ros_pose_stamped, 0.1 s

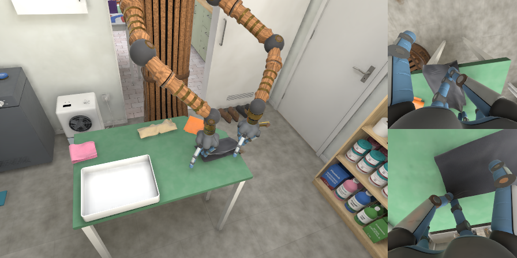R 719 8 894, -1 0 -100, 87 50 0, 0, tips 0 -10 182, 115 0 177, -1 6 182, -116 0 177. L 715 263 900, 0 0 -100, 82 58 0, 0, tips 0 -1 179, 116 0 177, -5 -12 184, -115 0 177. Base. Camera 1398 -402 1860, -64 30 -70, 34 94 9
right_pose: {position: {x: 0.7190, y: 0.0075, z: 0.8943}, orientation: {x: -0.499, y: -0.866, z: 0.000, w: 0.003}}
right_gripper: {position: 0.0000}
right_thumb: {thumb_x: 0.0000, thumb_y: -0.0103, thumb_z: 0.1818}
right_index: {index_x: 0.1154, index_y: 0.0000, index_z: 0.1769}
right_middle: {middle_x: -0.0008, middle_y: 0.0065, middle_z: 0.1821}
right_ring: {ring_x: -0.1156, ring_y: 0.0001, ring_z: 0.1770}
left_pose: {position: {x: 0.7148, y: 0.2633, z: 0.9000}, orientation: {x: 0.459, y: 0.888, z: 0.000, w: 0.002}}
left_gripper: {position: 0.0000}
left_thumb: {thumb_x: 0.0000, thumb_y: -0.0008, thumb_z: 0.1788}
left_index: {index_x: 0.1155, index_y: 0.0002, index_z: 0.1766}
left_middle: {middle_x: -0.0053, middle_y: -0.0124, middle_z: 0.1842}
left_ring: {ring_x: -0.1148, ring_y: -0.0003, ring_z: 0.1773}
base: {forward: 0.0000, left: 0.0000, turn_left: 0.000}

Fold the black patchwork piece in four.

right_pose: {position: {x: 0.7234, y: 0.0076, z: 0.8822}, orientation: {x: -0.499, y: -0.866, z: -0.001, w: 0.002}}
right_thumb: {thumb_x: 0.0000, thumb_y: 0.0122, thumb_z: 0.1681}
right_index: {index_x: 0.1150, index_y: 0.0000, index_z: 0.1766}
right_middle: {middle_x: 0.0000, middle_y: -0.0235, middle_z: 0.1640}
right_ring: {ring_x: -0.1155, ring_y: 0.0001, ring_z: 0.1770}
left_pose: {position: {x: 0.7191, y: 0.2634, z: 0.8877}, orientation: {x: 0.459, y: 0.888, z: 0.002, w: 0.003}}
left_thumb: {thumb_x: 0.0000, thumb_y: -0.0162, thumb_z: 0.1694}
left_index: {index_x: 0.1152, index_y: 0.0002, index_z: 0.1767}
left_middle: {middle_x: 0.0000, middle_y: 0.0209, middle_z: 0.1634}
left_ring: {ring_x: -0.1149, ring_y: -0.0003, ring_z: 0.1773}
